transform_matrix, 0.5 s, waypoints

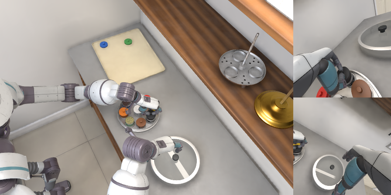R 707 -294 271, 0 0 -100, 100 0 0, 119, tips 21 -14 152, 30 130 154, 6 130 155. L 796 7 75, 7 -2 -100, -95 30 -7, 2, tips 24 -41 133, 27 -70 135, 9 -56 79. Base. Camera 490 -639 1353, 21 50 -84, 92 -40 0
right matrix: 0.000 1.000 0.000 0.707 1.000 0.000 0.000 -0.294 0.000 0.000 -1.000 0.271; gripper: 0.119; thumb: 0.021 -0.014 0.152; index: 0.030 0.130 0.154; middle: 0.006 0.130 0.155
left matrix: -0.302 -0.951 0.070 0.796 -0.953 0.301 -0.015 0.007 -0.007 -0.071 -0.997 0.075; gripper: 0.002; thumb: 0.024 -0.041 0.133; index: 0.027 -0.070 0.135; middle: 0.009 -0.056 0.079
base: 0.000 0.000 0.000

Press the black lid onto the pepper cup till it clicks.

right matrix: 0.000 1.000 0.001 0.707 1.000 0.000 -0.001 -0.294 -0.001 0.001 -1.000 0.271
left matrix: -0.301 -0.951 0.070 0.795 -0.953 0.301 -0.016 0.007 -0.006 -0.072 -0.997 0.051; gripper: 0.000; thumb: 0.025 -0.047 0.131; index: 0.029 -0.063 0.132
